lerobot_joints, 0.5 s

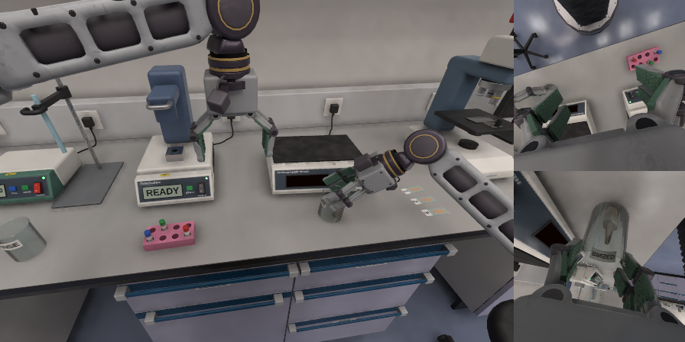R joints 21 58 -10 110 95 -77 -41, 564 -282 86, 28 65 -70, -92 40 0, 67. L joints 116 19 -90 88 114 -98 72, 507 -27 267, 0 0 -100, 0 100 0, 112. Torso joints 255. Camera 112 -14 507, 80 -11 -59, -14 -99 0
{"right_j1.pos": 21.3, "right_j2.pos": 58.5, "right_j3.pos": -9.9, "right_j4.pos": 109.6, "right_j5.pos": 95.1, "right_j6.pos": -77.2, "right_j7.pos": -40.7, "right_grip.pos": 59, "left_j1.pos": 115.9, "left_j2.pos": 18.7, "left_j3.pos": -90.4, "left_j4.pos": 88.4, "left_j5.pos": 114.3, "left_j6.pos": -98.2, "left_j7.pos": 71.6, "left_grip.pos": 100, "t1.pos": 255.1}

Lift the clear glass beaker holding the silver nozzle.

{"right_j1.pos": 21.2, "right_j2.pos": 58.4, "right_j3.pos": -9.8, "right_j4.pos": 109.6, "right_j5.pos": 95.3, "right_j6.pos": -77.1, "right_j7.pos": -40.7, "right_grip.pos": 89, "left_j1.pos": 115.9, "left_j2.pos": 18.7, "left_j3.pos": -90.4, "left_j4.pos": 88.4, "left_j5.pos": 114.4, "left_j6.pos": -98.2, "left_j7.pos": 71.6, "left_grip.pos": 100, "t1.pos": 255.1}
